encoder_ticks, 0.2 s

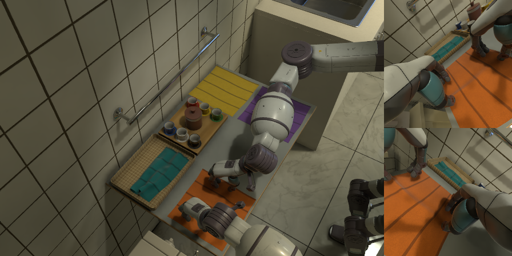R joints 103 -1 -100 89 -141 85 -80, 676 278 21, 1 0 -100, 100 -5 1, 33, tips 22 31 154, 30 85 154, 5 85 155. L joints 48 62 -21 98 70 -58 -9, 715 461 43, 1 -1 -100, -91 42 -1, 47, tips 22 -25 153, 30 -91 155, 6 -92 154. Torso joints 444. Base. Camera 507 987 1278, 24 -58 -78, -94 -35 -2
3223,2042,909,3056,444,3010,1132,33,22,31,154,30,85,154,5,85,155,2589,2754,1808,3164,2847,1384,1944,47,22,-25,153,30,-91,155,6,-92,154,444,0,0,2048

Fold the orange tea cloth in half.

3222,2042,909,3056,444,3010,1132,33,22,31,154,30,85,154,5,85,155,2593,2750,1805,3163,2839,1382,1952,40,22,-29,153,30,-85,154,6,-87,154,444,0,0,2048
